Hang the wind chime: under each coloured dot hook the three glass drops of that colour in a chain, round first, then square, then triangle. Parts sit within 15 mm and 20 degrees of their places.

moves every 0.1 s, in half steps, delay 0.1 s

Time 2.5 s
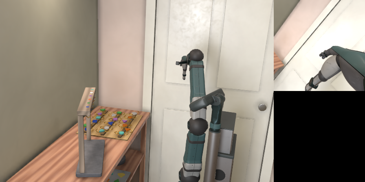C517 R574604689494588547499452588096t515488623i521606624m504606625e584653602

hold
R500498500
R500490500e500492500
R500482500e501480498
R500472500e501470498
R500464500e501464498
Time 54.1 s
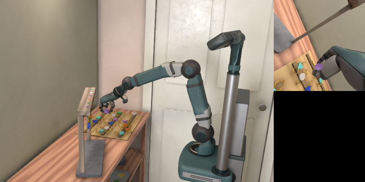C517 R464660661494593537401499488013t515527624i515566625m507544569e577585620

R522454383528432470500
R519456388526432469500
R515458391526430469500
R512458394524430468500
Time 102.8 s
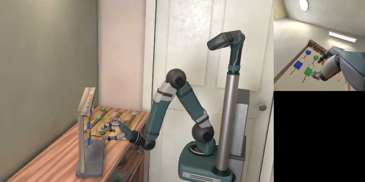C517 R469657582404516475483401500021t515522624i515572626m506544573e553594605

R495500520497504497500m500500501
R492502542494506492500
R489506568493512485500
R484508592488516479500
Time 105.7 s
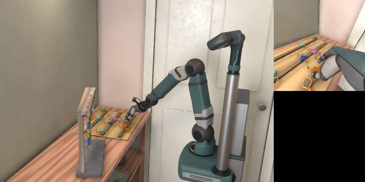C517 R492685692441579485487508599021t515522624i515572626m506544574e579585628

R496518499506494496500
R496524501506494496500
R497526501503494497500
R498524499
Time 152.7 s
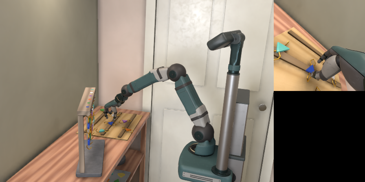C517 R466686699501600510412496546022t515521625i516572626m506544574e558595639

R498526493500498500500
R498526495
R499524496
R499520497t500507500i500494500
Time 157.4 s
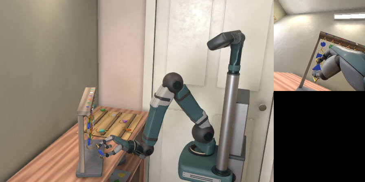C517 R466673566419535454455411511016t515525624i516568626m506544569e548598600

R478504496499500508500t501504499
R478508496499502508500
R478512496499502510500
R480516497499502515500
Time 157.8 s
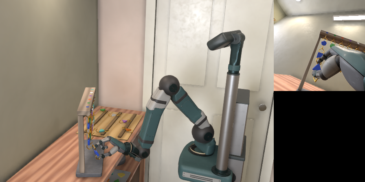C517 R461674565417531454459409512016t515525624i516568626m506544569e544601598

R482518498498502518500
R485518499497502520500
R487514500498502518500
R491510501498502516500
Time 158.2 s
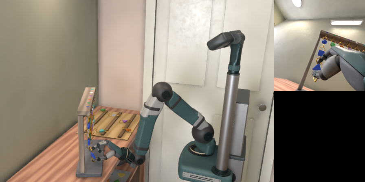C517 R457677565413520455471405514016t515525624i516568626m506544569e535610596

hold
hold
hold
R500500500
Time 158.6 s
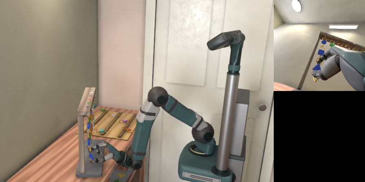C517 R456678565412514455478404515016t515525624i516568626m506544569e531614595

Rt500503500i500497499
Rt500501500i500499500
Rt500499500i500501500
Rt500497500i500504500
Rt500497500
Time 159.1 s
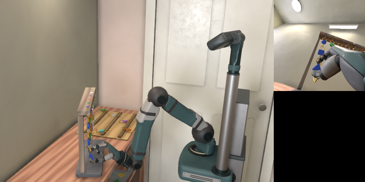C517 R456678565412514455478404515017t515524625i515568626m506544569e531614595

Ri500503500
hold
hold
hold
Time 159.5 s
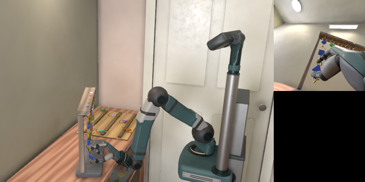C517 R456678565412514455478404515021t515522625i516572626m506544569e531614595

R508496503
R519490507
R534488512501500498500
R548490515502500494500
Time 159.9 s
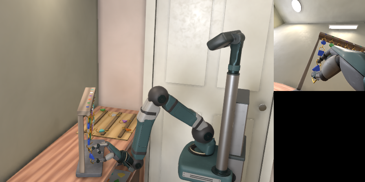C517 R458678565412514455478404515022t515521625i516572626m506544569e532613595

R558498516503500491500
R564504516504500489500m500500502
R553506512503498491500m500500504
R538504507503498492500m500500504
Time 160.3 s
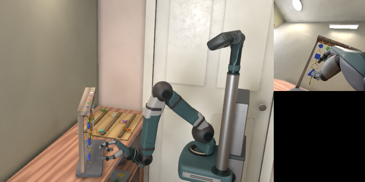C517 R469677569413520456472405513022t515521625i516572626m506544569e537607597

R518502502m500500503
Rm500500502
R500500500500500500500
Rm500500501
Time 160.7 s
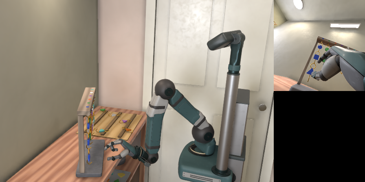C517 R474678570414523456469406511022t515521625i516572626m506543573e539605597

hold
R498500506
R495500521499504497500
R494500542495508496500
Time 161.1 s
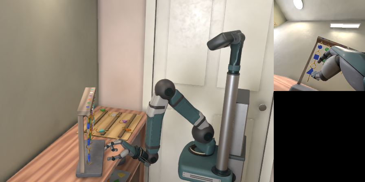C517 R474678570413523456469406512022t515521625i516572626m506543574e539605597

R490498569492512493500
R484498592489518490500
R480500616487522489500
R479500631486526486500
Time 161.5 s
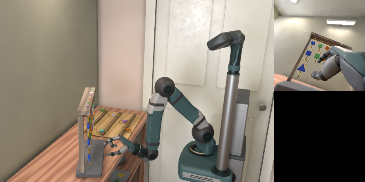C517 R472678583411526462465408519022t515521625i516572626m506543574e540603603

R478500639484528486500
R480500641484528486500
R479500643483530483500
R479500643483530483500
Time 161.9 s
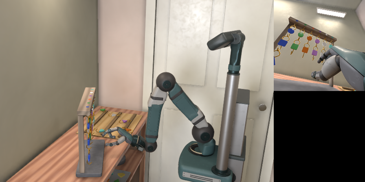C517 R467678613408532477461416538022t515521625i516572626m506543574e544599618

R481500644483530483500
R483502645481528483500
R483502645479528480500
R484502647478528477500
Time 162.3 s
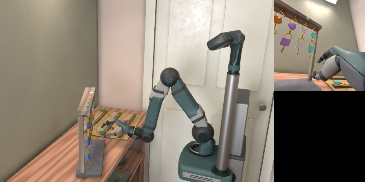C517 R463679638409539488461425554022t515521625i516572626m506543574e548597626

R486502648479528476500
R488502647478528473500
R488502647477526470500
R488502647475526470500
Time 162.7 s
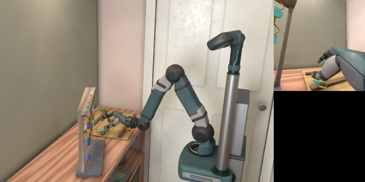C517 R460680667415553498462442572022t515521625i516572626m506543574e556594632

R490502649474526472500
R490500649473526474500
R490498649473524474500
R490498647473522475500
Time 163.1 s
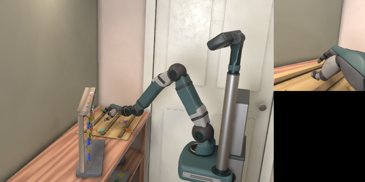C517 R457681699428570500467467588022t515521625i516572626m506543574e558595641

R490498649475522476500
R490496649476520479500
R491496645476520479500
R491496639477518481500
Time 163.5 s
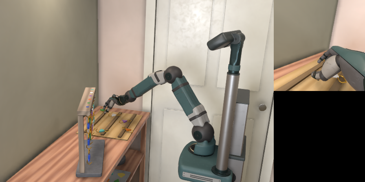C517 R454681728440580496478489597022t515521625i516572626m506543574e552605653

R489500626481516483500
R490506607484512486500
R491514586487510489500
R491520562490506492500
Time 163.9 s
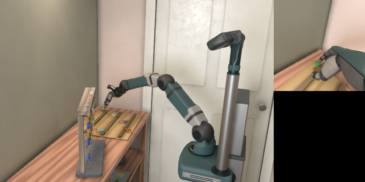C517 R452682751449585489487505599022t515521625i516572626m506543574e545622667

R493522538495504496500
R496518518498502499500
hold
R499502502
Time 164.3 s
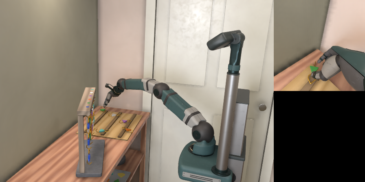C517 R451686758451586487490509599022t515521625i516572626m506543574e542631671

hold
hold
R496510499
R494518498
R492526497
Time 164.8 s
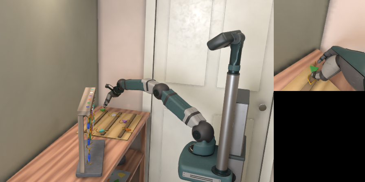C517 R451687758451586487490509599022t515521625i516572626m506543574e542631672

R494526498500498500500
R494522498
R494518498
R496512499
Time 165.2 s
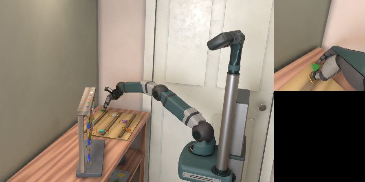C517 R450692758451586487489509599022t515521625i516572626m506543574e541634672

R498508499
hold
Rt500506500i499494500
Rt500505500
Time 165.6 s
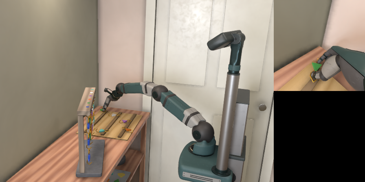C517 R449693757451586487489509599021t515522625i515571626m506543574e541634672

Rt500505500i500494500
R499504502t500505500i501494500
Rt500503499i501496499
Rt500504499i501495499m500500498
Rm500500497
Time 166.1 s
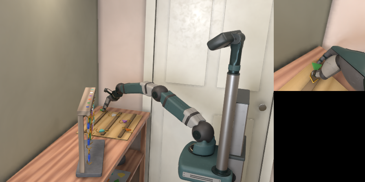C517 R449694757451586487489509599015t516525625i516566626m506543574e541635672

Ri500496499
Rm500500497
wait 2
R501490498
R502478494503496499500
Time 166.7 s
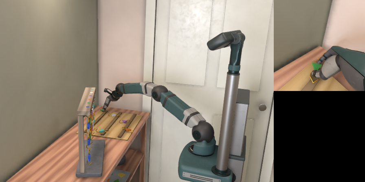C517 R449694757451586487489509599015t516525625i515566626m506543570e541635672

R502462484508490496500
R503454467513480492500
R504454446523470489500
R506460430529460485500m500500499
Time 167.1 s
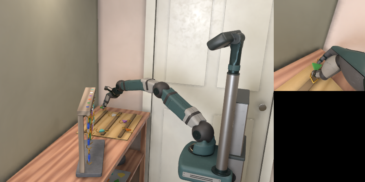C517 R449686753456589488479503598015t515525625i515566626m506543570e542628669

R507470413536452481500
R508478401542446477500
R508484393547442476500
R508488386547442476500
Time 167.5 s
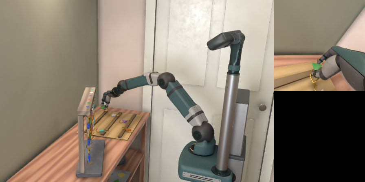C517 R452681735471596501446482582015t515525625i515566626m507544569e547611658

R509492380547442474500
R510492376549442475500
R511494372549442475500
R514494371547442474500
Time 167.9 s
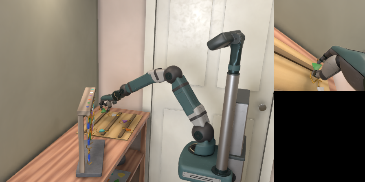C517 R455678712481595526415471544015t515525625i515566626m507543569e554599645

R514494365547440474500
R515494361549440477500
R516496359549440477500
R518496360546440478500
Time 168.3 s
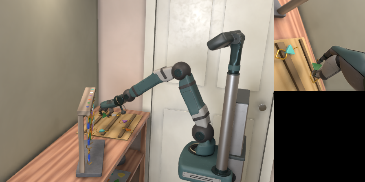C517 R458677686480584551402480496015t515525625i515566626m507543569e563591632

R520498359546440478500
R520498359547438481500t501505499
R520498361547436481500
R520498365547438481500
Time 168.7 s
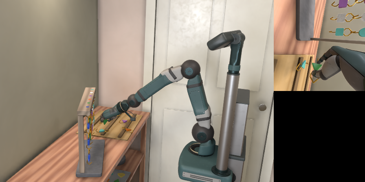C517 R462675659465567566413503452015t516525624i515566626m507543569e572586622

R521498369545438482500
R519498373545436482500
R518498377545436482500
R519498381545436480500
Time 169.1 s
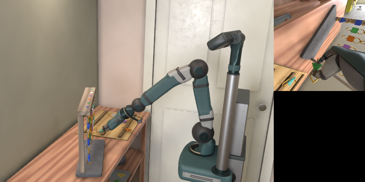C517 R466674634443550565443533425015t516525624i515566626m507543569e581584616

R519498386545434480500
R519500392545434482500
R518500396543434481500
R516498400542434479500
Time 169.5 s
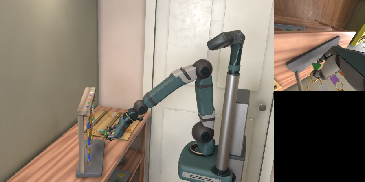C517 R470674612422540548485563424015t516526624i515566626m507543569e585583614

R513498403541436481500
R509498408538436482500
R504498417533442484500
R499496425528448487500
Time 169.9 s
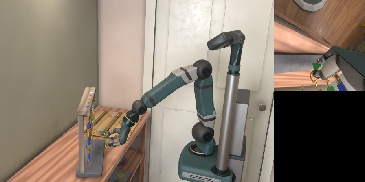C517 R472673590411541518528583451015t516526624i515566626m507543569e584583612

R494498439523458489500
R490498452518466491500
R484498467511478493500
R481498481505488498500
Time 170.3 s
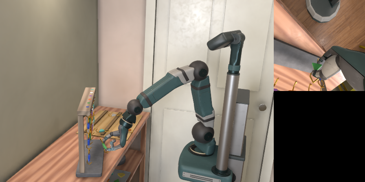C517 R470673579411546502543586472015t516526624i515566626m507543569e578584609

R488500492
R495500496500498500500
hold
hold
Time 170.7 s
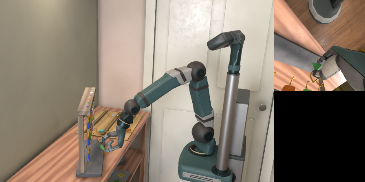C517 R468673578411546500544586474015t516526624i515566626m507543569e577585608

R496500501
R489500500
R481502500499502502500
R477502498
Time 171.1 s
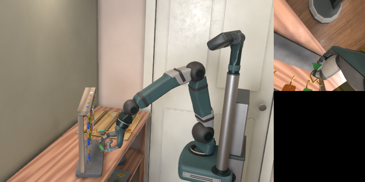C517 R466673578411546500544586474015t516526624i515566626m507543569e576585608

R477502498499500504500
R479506499500498506500
R482508498499498508500
R484512498498498512500
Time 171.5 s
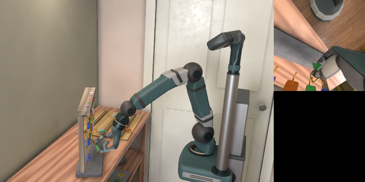C517 R462674578410543500541587473015t516526624i515566626m507543569e572586607

R484516498498496518500
R485518499496494522500
R487518500498494523500
R489516500498494523500
